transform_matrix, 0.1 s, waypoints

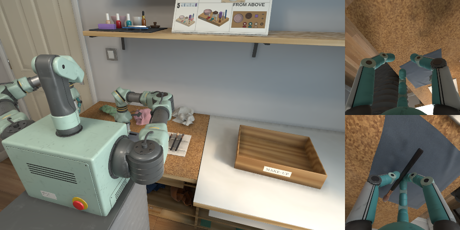R 493 110 41, 0 0 -100, -100 5 0, 6, tips 0 -15 147, 6 6 144, -7 6 144. L 429 370 171, 1 0 -100, 100 0 1, 40, tips 0 28 147, 24 -14 146, -24 -14 146. Base. Camera -337 -390 666, 85 22 -47, 26 -97 1
right matrix: -0.047 -0.999 0.001 0.493 -0.999 0.047 -0.003 0.110 0.003 -0.001 -1.000 0.041; gripper: 0.006; thumb: 0.000 -0.015 0.147; index: 0.006 0.006 0.144; middle: -0.007 0.006 0.144
left matrix: 0.005 1.000 0.005 0.429 1.000 -0.005 -0.003 0.370 -0.002 0.005 -1.000 0.171; gripper: 0.040; thumb: 0.000 0.028 0.147; index: 0.024 -0.014 0.146; middle: -0.024 -0.014 0.146
base: 0.000 0.000 0.000

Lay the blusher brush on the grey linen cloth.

right matrix: -0.055 -0.998 0.002 0.493 -0.998 0.055 -0.002 0.109 0.002 -0.002 -1.000 0.032; gripper: 0.000; thumb: 0.000 -0.004 0.141; index: -0.001 -0.002 0.139; middle: -0.001 0.000 0.140
left index: 0.025 -0.014 0.147; middle: -0.024 -0.014 0.147
